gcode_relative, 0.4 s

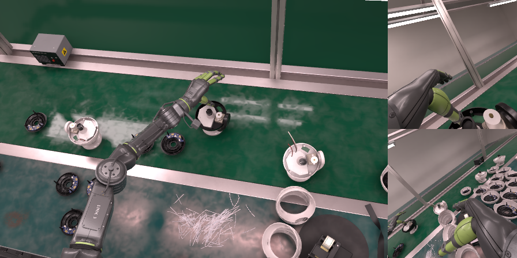R 521 -60 273, 7 90 -44, 99 -10 -4, 96, tips 15 -12 123, 21 106 124, 4 106 125, -13 107 122, -28 104 102. L 705 619 132, 71 7 -70, -65 -33 -69, 96, tips 15 10 124, 21 -106 124, 4 -106 125, -13 -107 122, -28 -104 102. Camera 368 -112 1266, 14 49 -86, 84 -52 -16

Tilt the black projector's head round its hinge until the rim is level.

T2 G91 G1 X1.0 Y0.6 Z-4.5
T2 M100 (thumb) 0.1 1.2 -0.7
